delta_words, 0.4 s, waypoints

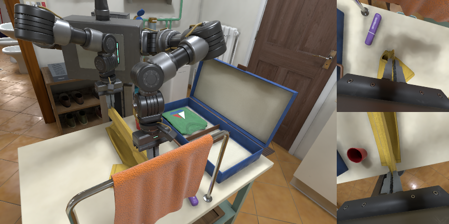R -237 493 790, 0 100 0, -83 0 -56, 4. L -14 494 455, 10 98 -15, -83 0 -56, 6. Base. Camera 624, 4 54 84, 100 -7 0

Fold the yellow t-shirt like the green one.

R left 18 down 22 near 13 tipaway 0 L left 18 down 21 near 12 tipaway 0 close 1 B500500500
